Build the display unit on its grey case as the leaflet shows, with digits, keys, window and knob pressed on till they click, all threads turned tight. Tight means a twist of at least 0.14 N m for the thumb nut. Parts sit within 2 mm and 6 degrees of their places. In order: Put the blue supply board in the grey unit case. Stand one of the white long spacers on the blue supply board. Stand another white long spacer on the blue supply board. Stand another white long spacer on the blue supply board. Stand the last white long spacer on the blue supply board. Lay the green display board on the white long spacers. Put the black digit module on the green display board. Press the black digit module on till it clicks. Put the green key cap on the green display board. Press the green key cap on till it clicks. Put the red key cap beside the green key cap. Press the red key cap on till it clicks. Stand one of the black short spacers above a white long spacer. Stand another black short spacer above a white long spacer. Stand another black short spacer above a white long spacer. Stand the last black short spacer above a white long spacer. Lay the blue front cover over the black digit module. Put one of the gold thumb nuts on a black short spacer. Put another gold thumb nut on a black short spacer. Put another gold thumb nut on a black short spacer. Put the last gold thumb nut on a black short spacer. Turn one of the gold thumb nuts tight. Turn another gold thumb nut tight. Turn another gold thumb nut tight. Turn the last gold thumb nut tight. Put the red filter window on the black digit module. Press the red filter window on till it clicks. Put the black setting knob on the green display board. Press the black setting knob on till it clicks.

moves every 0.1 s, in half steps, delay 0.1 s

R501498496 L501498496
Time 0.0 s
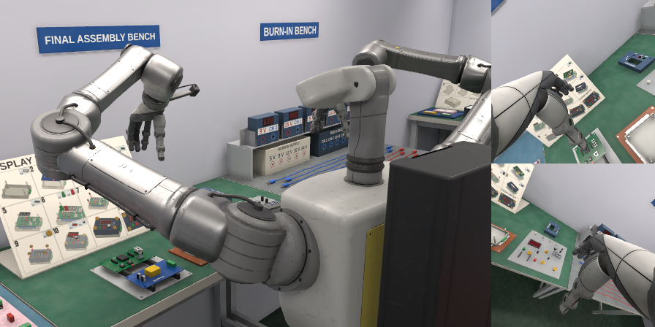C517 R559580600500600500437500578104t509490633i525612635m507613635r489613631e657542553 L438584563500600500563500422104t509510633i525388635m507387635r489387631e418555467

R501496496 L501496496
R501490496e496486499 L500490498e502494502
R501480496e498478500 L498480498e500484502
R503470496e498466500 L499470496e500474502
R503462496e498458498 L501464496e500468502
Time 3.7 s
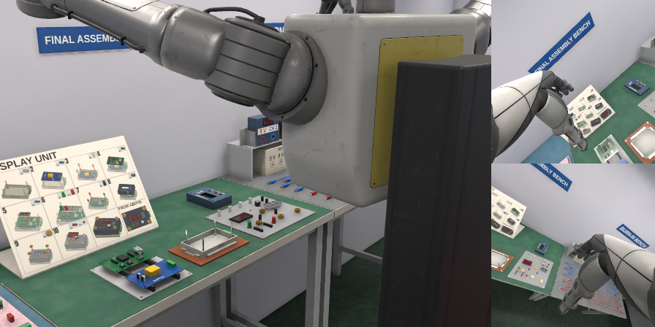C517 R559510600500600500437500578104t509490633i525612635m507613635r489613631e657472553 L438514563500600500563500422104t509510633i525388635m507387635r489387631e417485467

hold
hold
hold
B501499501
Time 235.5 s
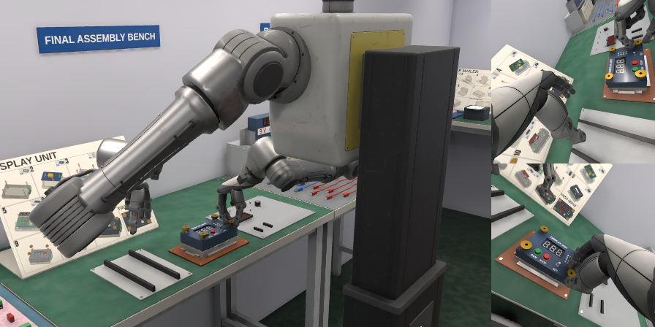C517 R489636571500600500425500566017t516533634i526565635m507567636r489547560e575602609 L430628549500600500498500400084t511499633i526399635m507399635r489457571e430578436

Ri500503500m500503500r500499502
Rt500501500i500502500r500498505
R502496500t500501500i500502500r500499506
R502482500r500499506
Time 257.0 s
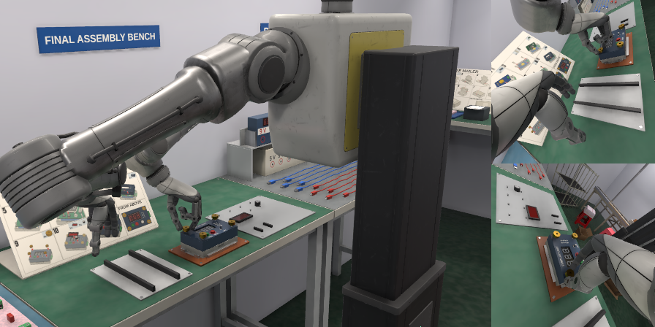C517 R458636561500600500599500487005t516536634i517568635m507547579r489544570e497547605 L417626516500600500498500400084t511499633i526399635m507399635r489457571e433553409

R504498501498618500500t501514496m500500497r500500497
R502498500498616502500t501514495m500500497r500500497e562508579
R502498500498610502500t501514495m500500497r500500497
R502498498498602502500t501514496m500500497r500500497
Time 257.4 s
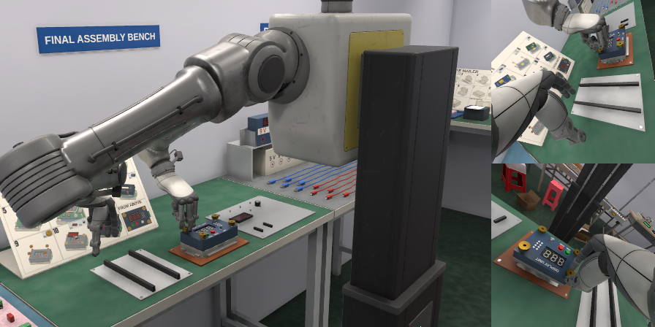C517 R458636562500600501558501418004t516537634i517566635m507547575r489544566e510548621 L417626517500600500498500400084t511499633i526399635m507399635r489457571e433553409

R504498499498584502500t501514496m500500497r500501497e556498556
R504498499498562502500t501511497i501491497r500500498
R502498498498524502500t500504499i500497499m500500501r500500501
R502498498498488502500t500500499i500501500
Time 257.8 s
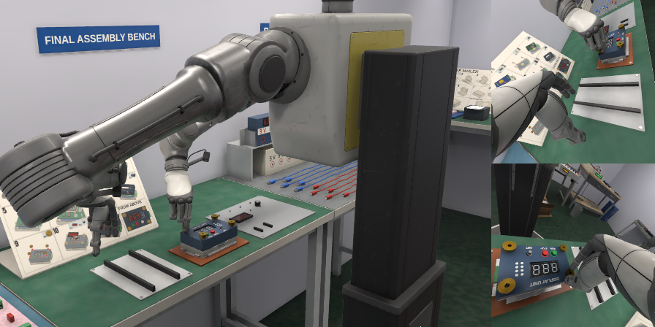C517 R458636561500600501511501401004t516536634i517566635m507547572r489544563e517548628 L417626517500600500498500400084t511499633i526399635m507399635r489457571e433553408

R502498498500448500500t500499500r500500502
R502496500500418500500i500501500e441506442
R502496498500396500500t500499500
R504496499500386500500t500498500i500502500e423492414
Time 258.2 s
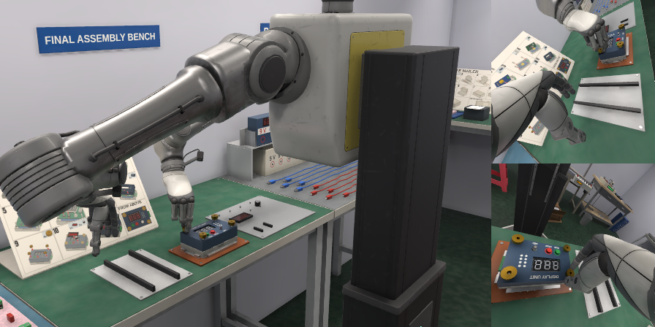C517 R458636561500600500548500412007t516534634i517569635m507547573r489544565e509549620 L417626516500600500498500400084t511499633i526399635m507399635r489457571e433553408

R504496501502380500500
R504496501502376498500t500498500m500500501
R504498501502376498500t500498500m500499503r500499503e443484416
R504500501502380500500t500502500i499499500m500500507r500499506
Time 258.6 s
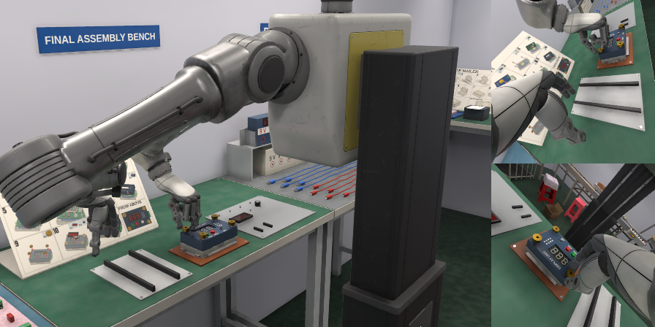C517 R458636561499600499594500467010t516533634i517570635m507547574r489544565e499548607 L417626516500600500498500400084t511499633i526399635m507399635r489457571e433553409

R502500500502400500500t501505500i500496500
R504498501502430500500i500496500
R502496500502478500500t500499500i500495500
R504498501502522500500t500502499i500498499
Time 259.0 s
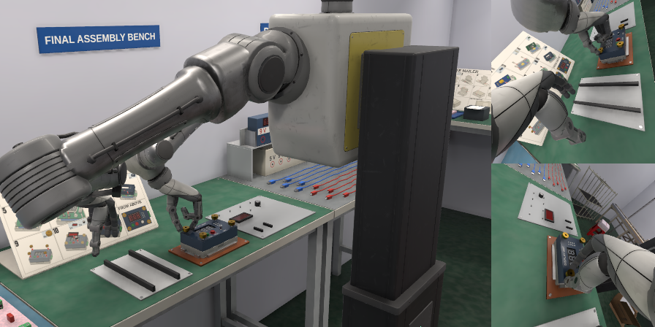C517 R458636561500600499593500538007t516534635i517567636m507547580r489543571e493544598 L417626516500600500498500400084t511499633i526399635m507399635r489457571e433553409

R502498500502568500500t501509498i501494498m500500498r500501499e512514514
R502498502500598500500t501511497i501491497m500500496r500500497e521514532
R502498500500614500500t501511497i501491497r500500497
R502496500500618500500t501511497i502489497m500500497r500500497e544518564
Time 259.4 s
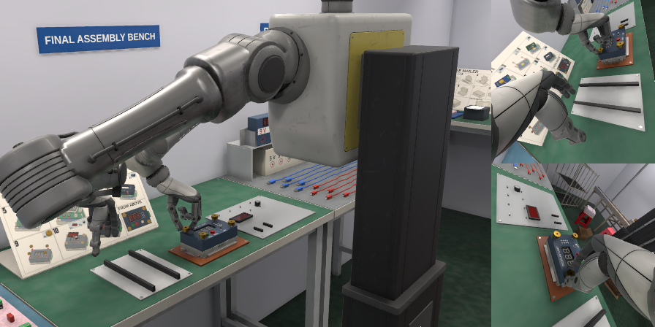C517 R458636561500600500600500497005t516536634i517566635m507548578r489544570e495546602 L417626516500600500498500400084t511499633i526399635m507399635r489457571e433553409

R502496500498618500500t501512496i502488496m500500497r500500497e554512576
R502496500498616502500t501513496i502487496m500500497r500500497
R502498498498610502500t501513496m500500497r500500497
R504498499498602502500t501513496m500500497r500501497e565500570
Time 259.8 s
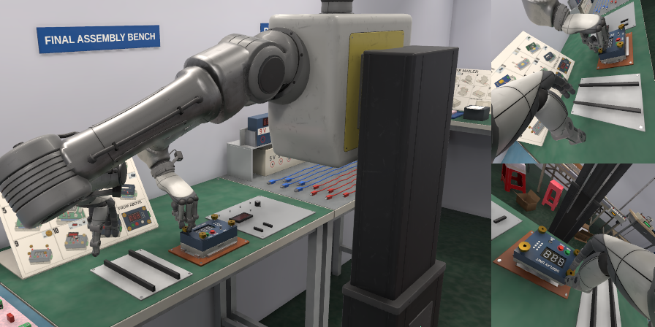C517 R458636561500600501566501424004t516536634i517566635m507548574r489543566e506549617 L417626517500600500498500400084t511499633i526399635m507399635r489457571e433553409

R502496500498584502500t501513496m500500497r500501497
R502498500498564502500t501513496m500500497
R502498498498536502500t501513496m500500497r500501498
Rt501513496m500501497
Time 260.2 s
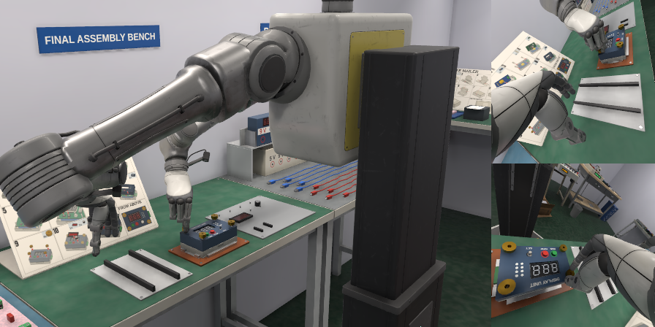C517 R458636561501600501511501401004t516536634i517565635m507548571r489544562e517548628 L417626517500600500498500400084t511499633i526399635m507399635r489457571e433553408

Rt501514496i502488496r500501499
Rt501514496r499502499
R502498498500498502500t501510497i501491497r500501499
R502498498500488500500t500504499i500497499r500499500
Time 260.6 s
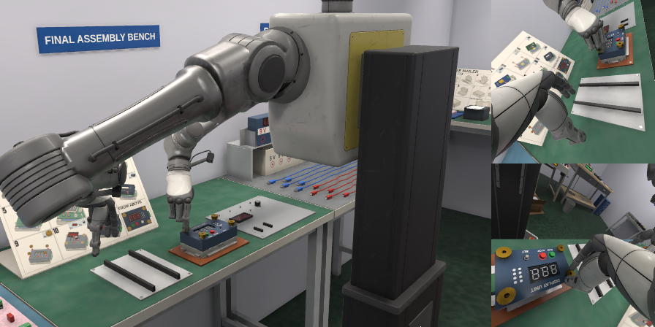C517 R458636561500600500505500400005t516536634i517565635m507549568r489546560e519548630 L417626517500600500498500400084t511499633i526399635m507399635r489457571e433553409

R502496498500474500500t500499500i500501500
R502496498500444500500r500499501
R502496500500416500500i500501500e441504442
R502496500500396500500t500499500i500501500
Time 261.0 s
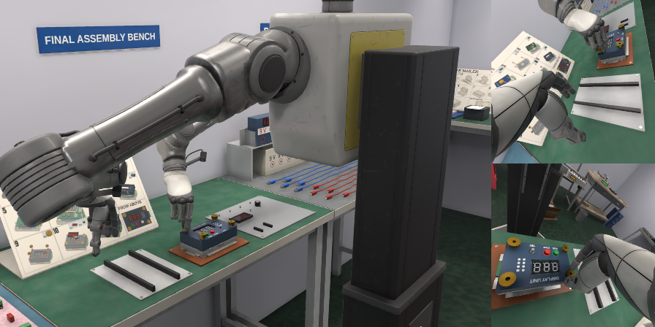C517 R458636561500600500540500409008t516534634i517568635m507549568r489545561e512549623 L417626517500600500498500400084t511499633i526399635m507399635r489457571e433553408

R502496498500386500500t500498500i500502500e423492414
R504498499502380500500
R506498501502378498500t500498500m500499503r500499502e434486410
R504498501502376498500m500498507r500499506
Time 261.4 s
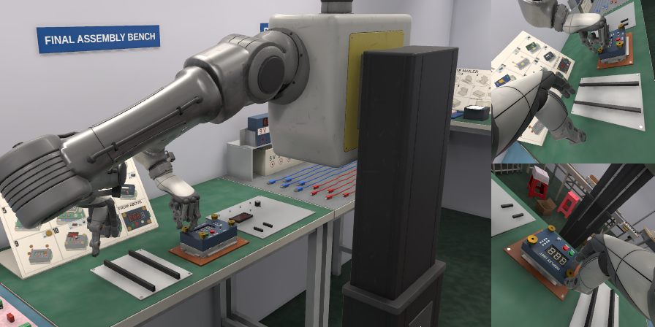C517 R458636561499600499591500458011t515532634i517569635m507549568r489545561e502548611 L416626516500600500498500400084t511499633i526399635m507399635r489457571e433553408

R504498501504380501500t500503500i499499500m499499512r500499510
R504500501504402501500t501506500i500496500e470484450
R504498503502432498500i500496500
R504498503502478498500t500500499i500496500m500500501r500500501
